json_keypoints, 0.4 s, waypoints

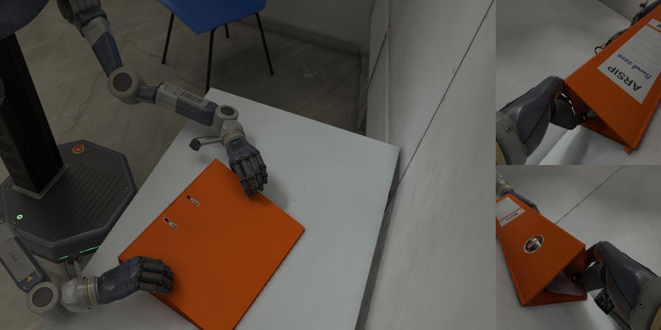R 689 -409 50, 75 40 -52, 34 44 83, 1, tips 15 38 123, 21 57 124, 5 52 123, -12 52 121, -27 55 110. L 765 -115 47, 64 -55 -53, -23 52 -82, 24, tips 15 -28 124, 21 -66 125, 4 -67 125, -12 -66 122, -28 -68 109. Camera 964 -787 987, -19 61 -77, 93 37 6
{"right": {"points": [598.4, -456.8, 112.3, 685.3, -413.6, 40.9, 692.6, -404.4, 58.4], "thumb": [14.7, 38.5, 122.9], "index": [20.6, 56.9, 124.3], "middle": [4.8, 52.2, 122.8], "ring": [-12.5, 52.2, 121.1], "little": [-27.2, 54.8, 109.6]}, "left": {"points": [688.3, -48.4, 111.2, 760.3, -103.3, 29.4, 770.2, -126.2, 65.3], "thumb": [15.1, -27.9, 124.4], "index": [20.9, -66.0, 125.2], "middle": [4.2, -67.2, 124.9], "ring": [-12.4, -65.7, 121.7], "little": [-27.7, -67.6, 109.3]}}

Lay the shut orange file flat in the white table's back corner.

{"right": {"points": [598.8, -457.2, 111.9, 685.2, -413.9, 40.1, 692.2, -405.1, 56.6], "thumb": [14.2, 43.3, 121.4], "index": [20.4, 47.8, 120.6], "middle": [4.5, 50.8, 122.2], "ring": [-12.5, 52.3, 122.0], "little": [-27.2, 54.8, 109.5]}, "left": {"points": [688.4, -48.5, 111.0, 761.8, -106.7, 34.4, 768.9, -123.1, 60.0], "thumb": [15.2, -35.1, 124.3], "index": [20.9, -59.6, 125.2], "middle": [4.2, -61.0, 124.9], "ring": [-12.4, -57.8, 121.7], "little": [-27.7, -59.7, 109.3]}}
